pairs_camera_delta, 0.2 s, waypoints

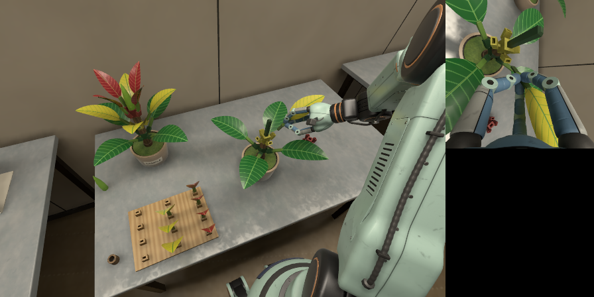R 234 -90 739, -69 10 71, 9 -97 23, 2, tips 0 -6 145, 8 5 146, -10 5 146. Base. Head -20 53. Camera 811, 0 -60 -80

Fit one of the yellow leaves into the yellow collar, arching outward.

position x=-5 y=+5 z=+4 rotation rx=+0.2 ry=+0.2 rz=+0.0 grip=-2 thumb thumb_x=+0 thumb_y=+2 thumb_z=-1 index index_x=-14 index_y=-2 index_z=-7 middle middle_x=+14 middle_y=-4 middle_z=-8 | base forward=+0 left=+0 turn_left=+0.0
